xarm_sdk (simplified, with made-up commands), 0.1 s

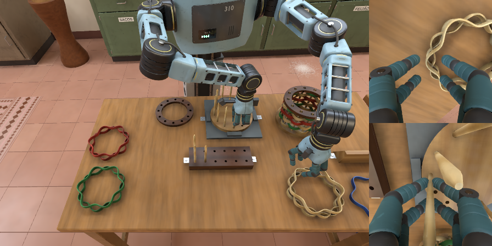R 368 35 67, 0 0 -100, -98 21 0, 2, tips 19 -9 132, 19 9 131, -19 6 130, -19 -6 130. L 611 165 78, 0 0 -100, 95 32 0, 31, tips 19 24 131, 19 -23 131, -19 -23 131, -19 23 131. Base. Camera 894 -263 742, -64 9 -76, 20 98 -5
right.set_servo_cartesian([368.2, 34.7, 66.7, -180.0, 0.1, -101.9])
right.set_gripper_position(19)
right.move_thumb(18.6, -9.3, 131.5)
right.move_index(18.6, 9.4, 131.5)
right.move_middle(-18.6, 5.6, 129.9)
right.move_ring(-18.6, -5.8, 129.8)
left.set_servo_cartesian([611.1, 164.9, 77.6, -179.8, 0.0, 108.4])
left.set_gripper_position(234)
left.move_thumb(18.6, 23.7, 131.2)
left.move_index(18.6, -23.3, 131.4)
left.move_middle(-18.6, -23.4, 131.4)
left.move_ring(-18.6, 23.4, 131.4)
base.move(0.0, 0.0, 0.0)

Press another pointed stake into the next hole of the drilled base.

right.set_servo_cartesian([367.8, 34.6, 57.3, -180.0, 0.2, -101.9])
right.set_gripper_position(0)
right.move_thumb(18.6, 0.8, 127.5)
right.move_index(18.6, -5.1, 125.1)
right.move_middle(-18.6, -4.3, 125.1)
right.move_ring(-18.6, 4.1, 125.0)
left.set_servo_cartesian([611.7, 164.9, 77.1, -179.8, 0.0, 108.4])
left.set_gripper_position(238)
left.move_thumb(18.6, 23.5, 131.3)
left.move_index(18.6, -23.7, 131.5)
left.move_middle(-18.6, -23.6, 131.5)
left.move_ring(-18.6, 23.7, 131.4)
base.move(-0.1, -0.1, 0.0)
